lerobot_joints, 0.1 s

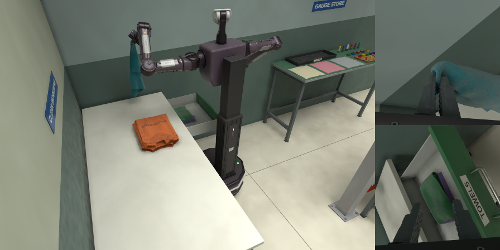R joints 71 96 -124 134 -4 -3 -42, 329 -192 948, 45 59 -67, -41 -53 -74, 40. L joints 110 88 -68 107 -77 -15 -124, 539 483 1375, 84 17 -51, -32 -61 -72, 5. Torso joints 825. Base. Camera -1261 952 1921, 71 -36 -60, -47 -88 -3
{"right_j1.pos": 71.1, "right_j2.pos": 95.8, "right_j3.pos": -124.4, "right_j4.pos": 133.7, "right_j5.pos": -4.4, "right_j6.pos": -3.1, "right_j7.pos": -42.0, "right_grip.pos": 36, "left_j1.pos": 110.0, "left_j2.pos": 88.3, "left_j3.pos": -68.3, "left_j4.pos": 106.9, "left_j5.pos": -76.8, "left_j6.pos": -15.2, "left_j7.pos": -123.5, "left_grip.pos": 4, "t1.pos": 824.9, "forward.pos": 0.0, "left.pos": 0.0, "turn_left.pos": 0.0}

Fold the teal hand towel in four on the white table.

{"right_j1.pos": 75.3, "right_j2.pos": 95.5, "right_j3.pos": -128.9, "right_j4.pos": 133.2, "right_j5.pos": -4.2, "right_j6.pos": -3.0, "right_j7.pos": -42.4, "right_grip.pos": 36, "left_j1.pos": 118.6, "left_j2.pos": 85.3, "left_j3.pos": -74.4, "left_j4.pos": 110.3, "left_j5.pos": -77.6, "left_j6.pos": -16.5, "left_j7.pos": -121.7, "left_grip.pos": 3, "t1.pos": 828.1, "forward.pos": -0.1, "left.pos": 0.0, "turn_left.pos": 0.0}
